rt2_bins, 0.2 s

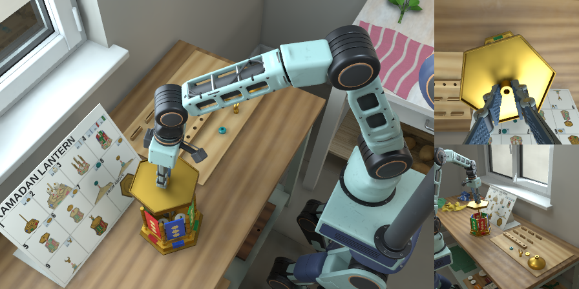R 478 298 274, 13 4 -99, -30 95 0, 21. Base. Camera 70 757 1242, 29 -51 -81, -87 -50 1

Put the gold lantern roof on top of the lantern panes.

0 128 128 119 128 128 128 255 128 128 128
